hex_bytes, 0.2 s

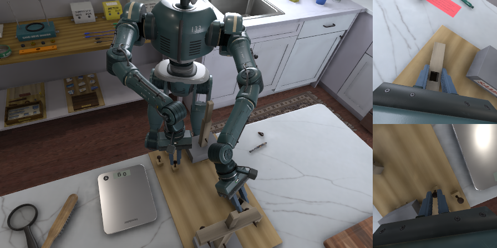R 8 751 491, 5 98 -20, -99 2 -13, 13. L 239 786 351, 45 79 -42, -69 1 -72, 28. Base. Camera 817, 5 75 67, 100 -6 0

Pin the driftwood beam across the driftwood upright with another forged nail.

7FF7FA7CD800800800EE78257FD7D4800800800D51800800800
